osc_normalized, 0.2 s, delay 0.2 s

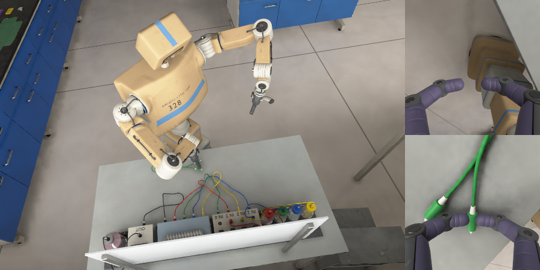R 226 -105 1, 6 13 -99, -91 42 0, 7, tips 0 -12 129, 0 11 130. L 337 295 171, -13 -3 -99, 24 -97 0, 21, tips 0 19 130, 0 -19 131. Base. Camera 781 -539 1312, -41 38 -83, 77 64 -9

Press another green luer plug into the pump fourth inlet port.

[-0.001, 0.000, 0.021, 0.000, 0.000, 0.000, 1.00, 0.000, 0.000, 0.000, 0.000, 0.000, 0.000, 0.000, 0.000, 0.000, 0.000, 0.000, 0.000, 0.66, 0.000, 0.000, 0.000, 0.000, 0.000, 0.000, 0.000, 0.000, 0.000]
